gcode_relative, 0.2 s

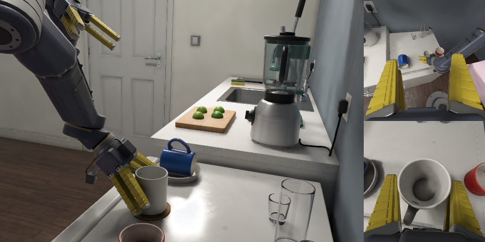R 672 57 44, 72 -8 -69, -17 -98 -7, 110. L 496 233 400, 71 -48 -52, -44 -87 21, 110. Camera 760 -645 438, -4 96 -28, 100 5 4

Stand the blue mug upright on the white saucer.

T1 G91 G1 X-1.4 Y0.4 Z2.9
T2 G91 G1 X1.6 Y0.4 Z-2.5 A0.2 B0.1 C0.0 S110.1
